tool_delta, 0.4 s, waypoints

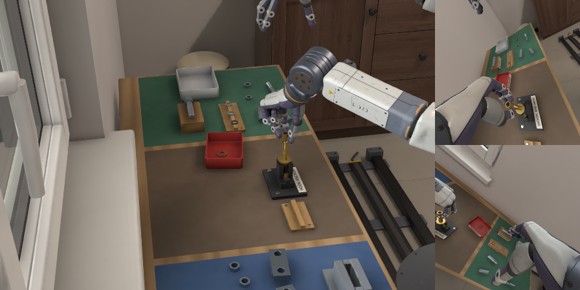R 150 574 1442, 0 100 0, -99 0 -14, 96, tips 15 -12 123, 21 106 124, 4 106 125, -13 107 122, -28 104 102. L 128 730 1200, 0 100 -1, 49 -1 -87, 14, tips 16 -31 124, 24 -60 125, 6 -61 125, -10 -43 56, -22 -41 51. Camera 867, -2 53 85, 100 3 0

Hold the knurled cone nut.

R500500500 L501499500500501412499t500499500i500500500m500500500r500500500l500500500
